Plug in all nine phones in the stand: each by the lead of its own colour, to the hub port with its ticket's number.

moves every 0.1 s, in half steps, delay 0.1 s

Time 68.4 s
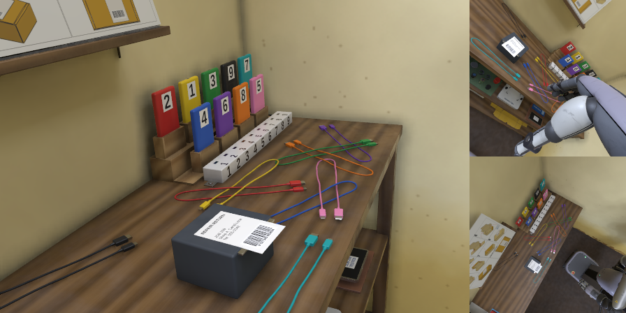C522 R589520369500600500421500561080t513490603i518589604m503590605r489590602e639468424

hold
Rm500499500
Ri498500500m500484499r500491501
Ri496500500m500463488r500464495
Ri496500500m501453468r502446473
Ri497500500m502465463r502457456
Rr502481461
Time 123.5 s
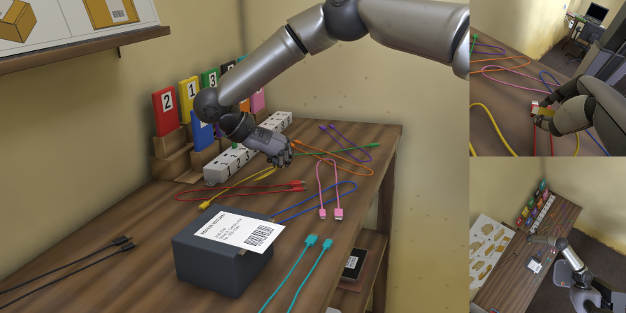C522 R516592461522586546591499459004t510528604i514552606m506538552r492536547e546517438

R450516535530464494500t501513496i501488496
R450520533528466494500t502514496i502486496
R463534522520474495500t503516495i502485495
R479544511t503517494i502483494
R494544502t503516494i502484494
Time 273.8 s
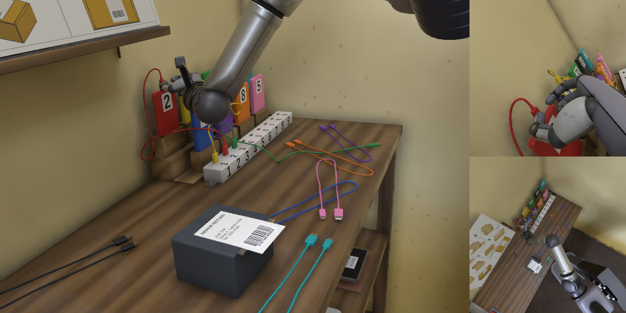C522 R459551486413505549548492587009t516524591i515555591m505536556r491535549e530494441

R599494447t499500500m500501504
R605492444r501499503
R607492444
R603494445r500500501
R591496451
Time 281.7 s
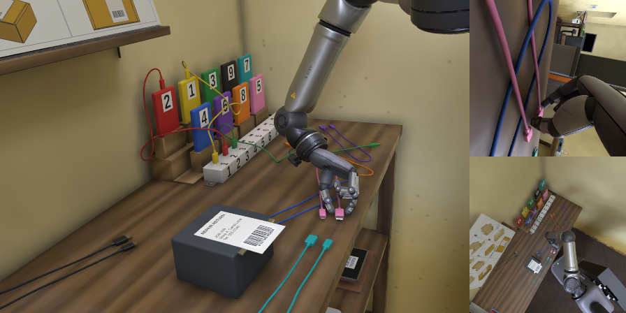C522 R541603428486572432598500479006t512526604i513554606m506537562r492534555e555504450

Rt501502499i501496499
Rt501506497i501491497m500500498r500500498
Rt502511496i502487495m500500497
Rr500500497
Ri502486495m500500497
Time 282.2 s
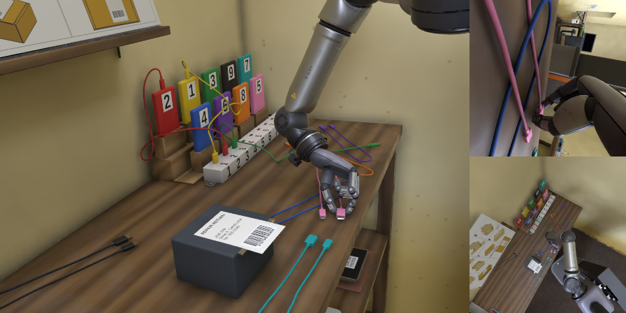C522 R541603428486572432598499479003t512529604i513553606m506537561r492534554e555504450

R496500498r500500498
R496492498m500500497r500500498
R498484498r500500498
R500474498
R502464498t500507498i501491498m500500498r500500498
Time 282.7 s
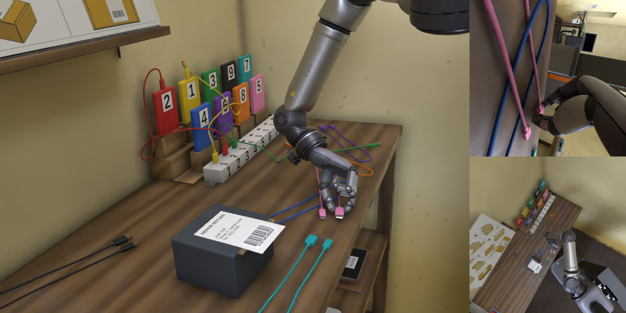C522 R541602428486572432598500479003t513528604i513552605m506537556r492534550e556503450

R500462496t500504499i501495499m500500498
R500470498r500501499
hold
hold
hold
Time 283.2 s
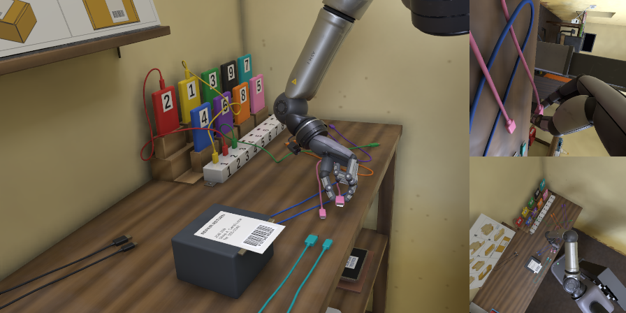C522 R541596428485572432598500479004t512527604i513552605m506537554r492535549e558498450

hold
R506468502504498498500t501507498i501492498
R511440513508494498500t501508498r500501499
R522426535518486497500i501491498m500501499
R531432556528478496500
R534448574534472496500t501510497i502489497r500500499
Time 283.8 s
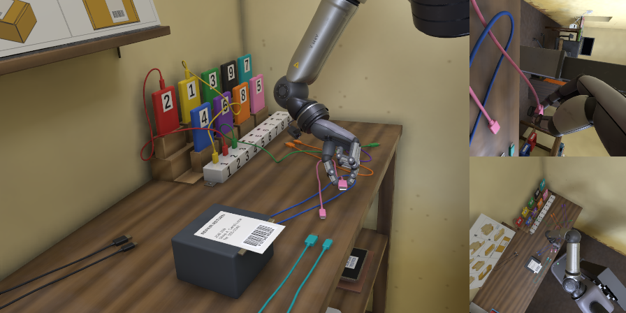C522 R543588431489576436599500483004t512528604i513552606m506538554r492536548e561492449

R534460584536470496500t500508497i501491497m500500499e491438479
R527472588538468498500i501492497e471442478
R525478587538468500500t501508498e463448478
R519484587538468502500
R515488587538468502500
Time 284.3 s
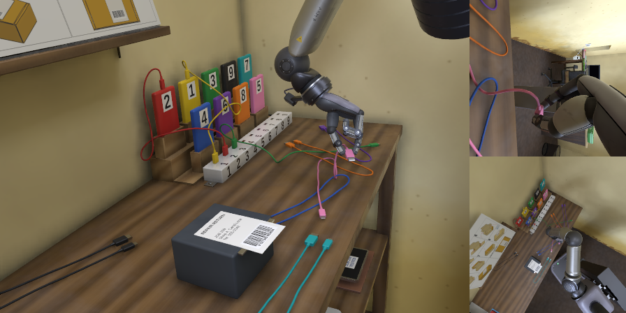C522 R550582450502590457600500505004t512527604i513551605m506538553r492536547e558478444

R509490587538470504500
R503492586540470506500
R497494584538470508500
R492494582538468510500t502511497i502490497
R486496579537468512500t502513496i502489496
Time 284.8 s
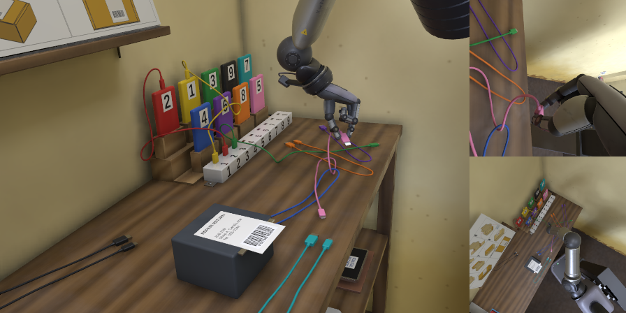C522 R551580469505598483596500526004t512527604i513551605m506538553r492536547e555473442

R482496577537470514500t501511497i501490497e476492491
R476498575537470516500t501512496i501488496
R472498573535470516500t502514495i502487495
R466500568535468518500t502516494i502485494
R462498566533470520500t502517494i503483494
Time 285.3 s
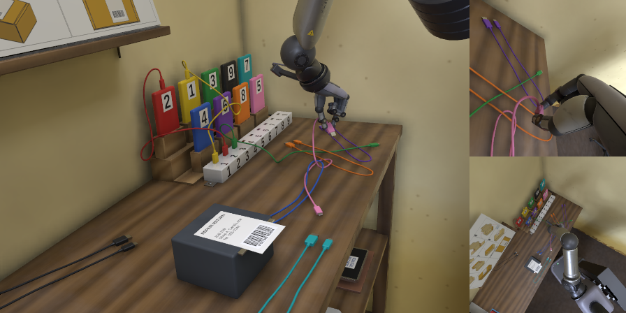C522 R547580486495600508588500547004t512528604i513551605m506538553r492536547e551472440

R457500562533470522500t502518493i503482493
R453500560531470522500
R449500555531468524500
R445500553531468526500
R443500549529470528500
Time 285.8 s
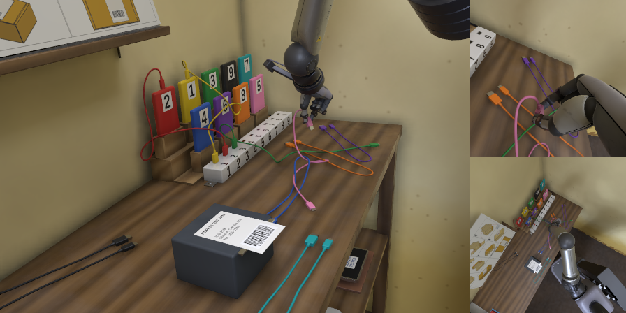C522 R537580499477594527576500565003t512529604i513551605m506538553r492536547e547474441

R441500547529470528500
R438502543526470529500
R434504540526468529500
R426510536524468531500
R420516534522470529500
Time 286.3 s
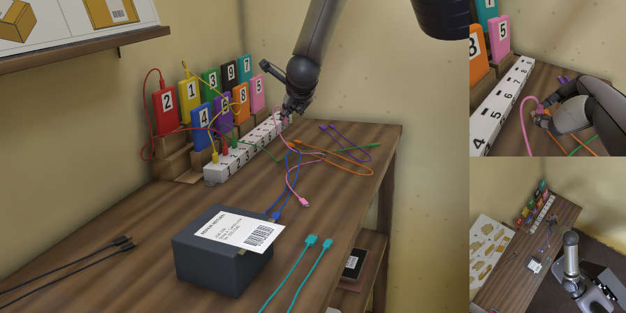C522 R523581509452581535560501580003t512529604i513551605m506538553r492536547e554482445

R420526540517478523500
R423532546
R435532547506494506500
R448528539
R467516524
